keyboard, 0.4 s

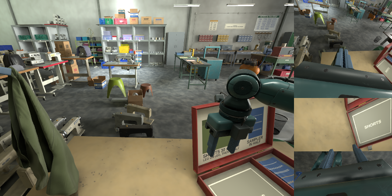R 223 305 303, -1 100 1, 98 1 18, 59. L -414 85 383, 28 40 87, 95 1 -31, 3. Base. Head 0 24. Camera 677, 0 41 91, 100 0 0

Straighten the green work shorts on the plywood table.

L> d40 f54 s10 k4 j1 x3
